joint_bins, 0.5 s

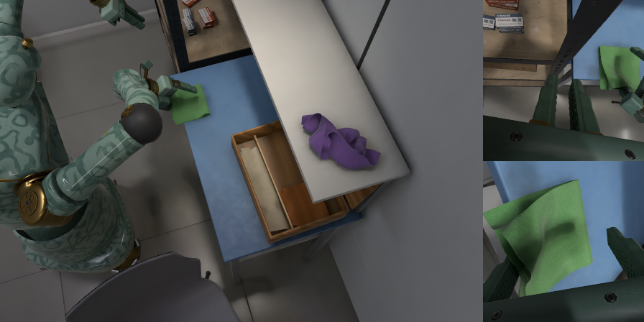R joints 138 0 -122 110 -140 85 11, 577 3 39, 68 -9 -72, 72 -11 69, 95. L joints 139 62 -92 126 -115 87 23, 546 208 203, 55 -24 -80, -34 -94 5, 14. Torso joints 129. Base. Camera 437 -703 1144, 18 35 -92, 89 -45 0

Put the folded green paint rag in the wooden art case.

127 126 128 130 127 130 131 163 128 128 128 128 128 128 128 33 128 128 128 128
